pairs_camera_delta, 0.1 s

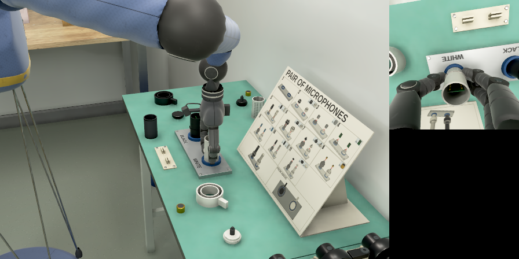R 48 66 1400, 0 87 49, -9 -48 87, 34, tips 0 -28 176, 15 26 178, -15 29 178. Base. Camera 1576, 0 -88 -48

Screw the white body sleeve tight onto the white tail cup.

position x=+0 y=+0 z=+1 rotation rx=-0.4 ry=+21.0 rz=+11.5 grip=-15 thumb thumb_x=+0 thumb_y=+8 thumb_z=-2 index index_x=+0 index_y=-5 index_z=-1 middle middle_x=+0 middle_y=-8 middle_z=-2 | base forward=+0 left=+0 turn_left=+0.0
